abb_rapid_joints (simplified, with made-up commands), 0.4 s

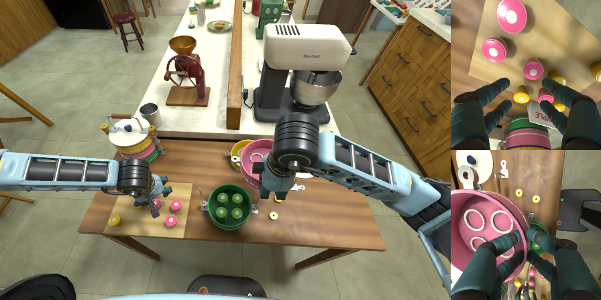R joints 52 34 -61 132 -121 113 81, 361 -91 239, 17 -1 -99, -99 0 -17, 0, tips 18 -5 130, 19 6 130, -19 6 130, -19 -6 130. L joints 87 61 -125 125 -133 66 -160, 384 258 86, 24 14 -96, -51 86 0, 44, tips 19 30 131, 19 -30 131, -19 -29 131, -19 30 131. Torso joints 811. Base. Head 4 53. Camera 128 5 683, 60 4 -80, 6 -100 0
T_ROB_R: MoveAbsJ [52.4,34.1,-60.7,131.6,-121.3,112.9,80.9], v10, fine, tool0;
T_ROB_R: g_MoveTo 0.0;
T_ROB_R: Set_thumb [18.3,-5.4,130.3];
T_ROB_R: Set_index [18.6,6.5,130.2];
T_ROB_R: Set_middle [-18.6,6.1,130.2];
T_ROB_R: Set_ring [-18.6,-6.0,130.3];
T_ROB_L: MoveAbsJ [86.8,61.3,-124.6,125.5,-132.7,65.8,-160.3], v10, fine, tool0;
T_ROB_L: g_MoveTo 43.7;
T_ROB_L: Set_thumb [18.8,29.9,131.0];
T_ROB_L: Set_index [18.6,-30.1,131.0];
T_ROB_L: Set_middle [-18.6,-29.3,130.5];
T_ROB_L: Set_ring [-18.6,29.6,130.9];
Set_torso [811.3];
Set_base [0.0,0.0,0.0];
Set_head [3.7,52.7];

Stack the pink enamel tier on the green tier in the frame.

T_ROB_R: MoveAbsJ [65.2,19.3,-81.3,126.6,-119.3,105.6,100.1], v300, fine, tool0;
T_ROB_R: Set_thumb [18.6,23.1,111.0];
T_ROB_R: Set_index [18.6,-31.3,98.4];
T_ROB_R: Set_middle [-18.6,-31.8,99.2];
T_ROB_R: Set_ring [-18.6,31.9,98.0];
T_ROB_L: MoveAbsJ [86.7,61.3,-124.7,125.5,-132.7,65.7,-160.3], v10, fine, tool0;
T_ROB_L: Set_thumb [18.8,29.7,130.9];
T_ROB_L: Set_index [18.6,-29.8,131.0];
T_ROB_L: Set_middle [-18.6,-29.4,130.5];
T_ROB_L: Set_ring [-18.6,29.9,130.9];
Set_head [3.6,52.6];
